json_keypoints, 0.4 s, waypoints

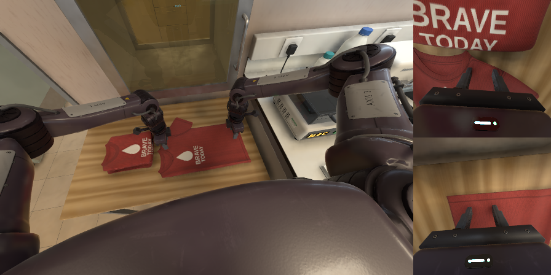R 476 -264 17, -1 -7 -100, -100 8 0, 46. L 508 97 14, 0 0 -100, 100 -8 0, 46. Base. Camera 121 -18 642, 50 -13 -86, -26 -97 0
{"right": {"points": [477.2, -255.5, 136.6, 509.4, -266.4, 16.9, 443.3, -261.4, 17.0]}, "left": {"points": [508.0, 97.1, 134.3, 541.2, 94.3, 14.3, 475.1, 99.6, 14.2]}, "base": [0.0, 0.0, 0.000]}

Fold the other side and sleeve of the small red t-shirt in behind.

{"right": {"points": [475.9, -255.6, 133.1, 506.5, -266.4, 13.3, 443.4, -261.5, 13.5]}, "left": {"points": [506.2, 97.2, 131.5, 537.8, 94.5, 11.6, 474.7, 99.6, 11.5]}}
